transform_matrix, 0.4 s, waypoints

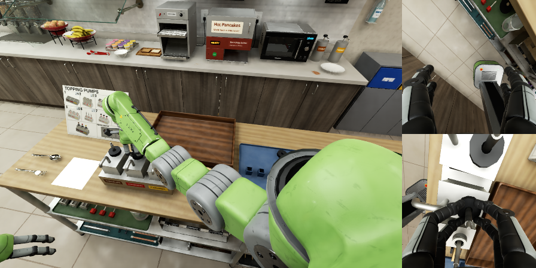R 676 -98 187, 0 0 -100, 88 -47 0, 15, tips 19 -15 147, 18 16 147, -18 15 147, -18 -15 147. L 469 319 189, 0 0 -100, 0 -100 0, 126, tips 18 74 147, 18 -74 147, -18 -74 147, -18 74 147. Base. Head -35 45. Camera 100 -45 797, 58 -41 -71, -57 -82 0
right matrix: 0.469 0.883 0.003 0.676 0.883 -0.469 0.001 -0.098 0.002 0.003 -1.000 0.187; gripper: 0.015; thumb: 0.019 -0.015 0.147; index: 0.018 0.016 0.147; middle: -0.018 0.015 0.147; ring: -0.018 -0.015 0.147
left matrix: 1.000 -0.001 0.000 0.469 -0.001 -1.000 0.001 0.319 0.000 -0.001 -1.000 0.189; gripper: 0.126; thumb: 0.018 0.074 0.147; index: 0.018 -0.074 0.147; middle: -0.018 -0.074 0.147; ring: -0.018 0.074 0.147
base: 0.000 0.000 0.000
head: -0.611 0.785

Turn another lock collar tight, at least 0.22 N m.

right matrix: 0.476 0.879 -0.003 0.675 0.879 -0.476 0.003 -0.098 0.001 -0.004 -1.000 0.190; gripper: 0.035; thumb: 0.019 -0.026 0.147; index: 0.018 0.031 0.147; middle: -0.018 0.028 0.147; ring: -0.018 -0.029 0.147
left matrix: 1.000 -0.001 -0.001 0.470 -0.001 -1.000 0.003 0.319 -0.001 -0.003 -1.000 0.189
